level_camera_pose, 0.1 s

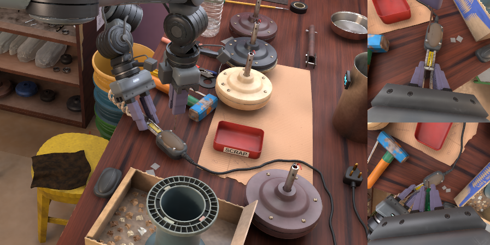R 46 661 799, 0 100 0, 36 0 -93, 13. L -18 761 847, 44 77 -47, -74 0 -68, 25. Camera 782, 6 66 75, 100 -9 0
R512665450500600500536500407013 L495690462544577453426500432025

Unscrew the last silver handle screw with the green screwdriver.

R513665448500600500490500400000 L496690462543577453426500433000
